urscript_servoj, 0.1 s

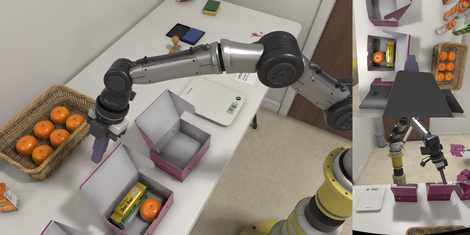R joints 19 53 -6 60 15 54 -71, 650 -168 218, 38 9 -92, 67 -71 21, 0. Camera 567 266 838, -16 -62 -76, -97 25 0
servoj([0.3272, 0.9254, -0.0977, 1.0402, 0.2619, 0.9417, -1.2363])
rq_move(255)

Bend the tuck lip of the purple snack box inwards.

servoj([0.3243, 0.9075, -0.0774, 1.0875, 0.2704, 0.8937, -1.2487])
